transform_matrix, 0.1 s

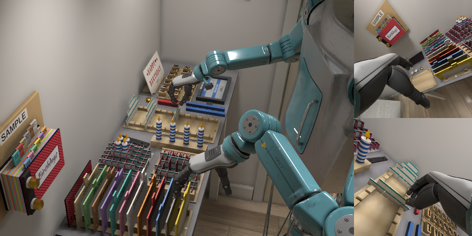R 439 -441 78, 13 -3 -99, 96 -25 13, 8, tips 15 35 125, 24 58 126, 7 58 126. L 390 230 267, 0 0 -100, -100 0 0, 96, tips 15 12 123, 21 -106 124, 4 -106 125. Base. Camera 480 1007 1016, -2 -82 -57, -100 0 3
right matrix: 0.250 0.960 0.127 0.439 0.968 -0.247 -0.032 -0.441 0.000 0.131 -0.991 0.078; gripper: 0.008; thumb: 0.015 0.035 0.125; index: 0.024 0.058 0.126; middle: 0.007 0.058 0.126
left matrix: 0.000 -1.000 0.000 0.390 -1.000 0.000 0.000 0.230 0.000 0.000 -1.000 0.267; gripper: 0.096; thumb: 0.015 0.012 0.123; index: 0.021 -0.106 0.124; middle: 0.004 -0.106 0.125
base: 0.000 0.000 0.000

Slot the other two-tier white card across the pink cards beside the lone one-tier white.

right matrix: 0.258 0.958 0.126 0.438 0.966 -0.256 -0.033 -0.442 0.000 0.131 -0.991 0.074; index: 0.024 0.058 0.125; middle: 0.006 0.058 0.125
